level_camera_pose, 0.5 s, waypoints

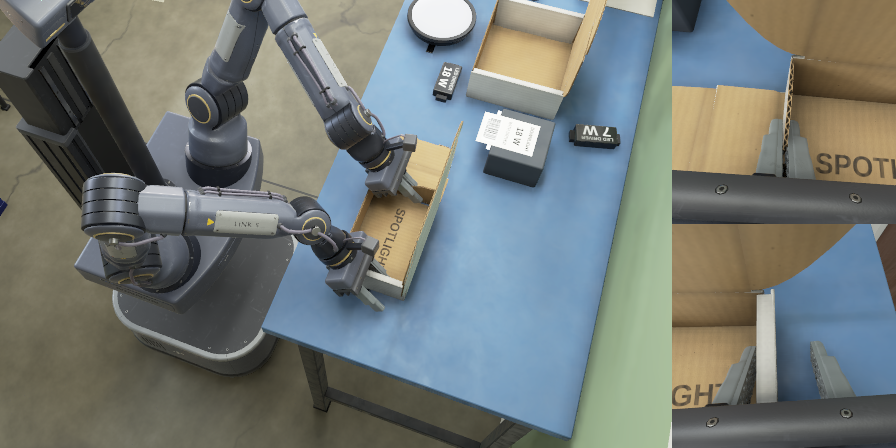R 51 1171 449, 58 75 -31, -34 -12 -93, 47. L 129 1177 661, 60 76 -23, -36 0 -93, 2. Base. Camera 1197, -3 89 45, 100 3 0
R513793362558575469466488407047 L532794415560576477464500407002 B500500500

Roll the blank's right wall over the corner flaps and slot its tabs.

R513796362560573466464486408047 L531787417557579479465500406024
